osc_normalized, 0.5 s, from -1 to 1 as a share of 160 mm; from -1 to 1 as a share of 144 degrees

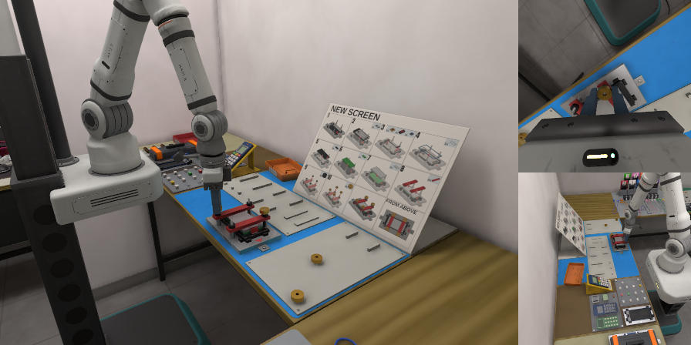R 242 -319 892, 0 0 -100, 49 87 0, 26. Base. Camera -90 -1068 1305, 49 79 -37, 84 -54 -3

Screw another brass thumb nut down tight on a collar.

[-0.005, 0.004, -0.001, 0.000, 0.003, -0.416, 0.69, 0.000, 0.000, 0.000]
